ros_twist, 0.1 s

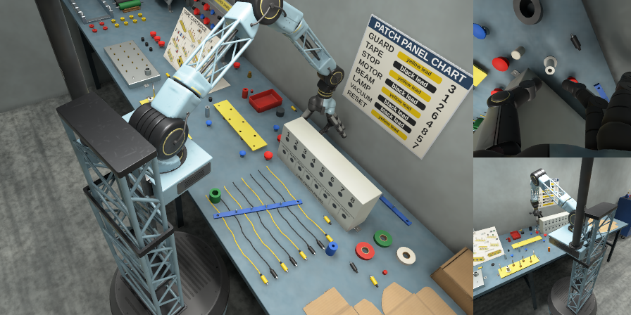R 761 -157 113, -13 -10 -99, 60 -80 0, 39, tips 0 -32 176, 30 124 158, 0 30 178, -30 125 157. Base. Camera -343 -671 1228, 49 43 -76, 71 -70 6

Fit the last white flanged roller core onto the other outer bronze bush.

twist: {linear: {x: 0.002, y: 0.006, z: -0.013}, angular: {x: 0.00, y: 0.00, z: 0.00}}
gripper: {position: 0.038}
thumb: {thumb_x: 0.000, thumb_y: 0.000, thumb_z: 0.000}
index: {index_x: 0.000, index_y: 0.000, index_z: 0.000}
middle: {middle_x: 0.000, middle_y: 0.000, middle_z: 0.000}
ring: {ring_x: 0.000, ring_y: 0.000, ring_z: 0.000}
cmd_vel: {linear: {x: 0.000, y: 0.000}, angular: {z: 0.00}}
